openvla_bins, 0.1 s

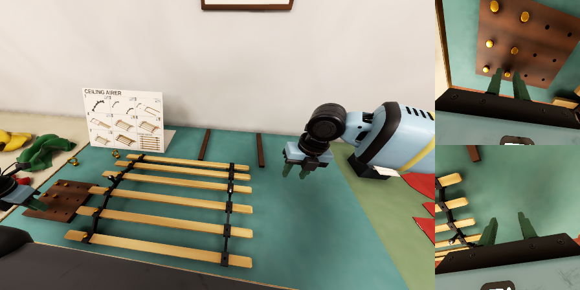R 254 97 483, 0 72 69, 99 9 -9, 44. L -637 222 518, 1 72 70, 99 7 -8, 24. Base. Head 8 44. Camera 562, 0 -72 -69

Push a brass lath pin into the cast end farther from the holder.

128 128 128 128 128 128 103 128 128 128 128 128 128 56 128 128 128 128 128
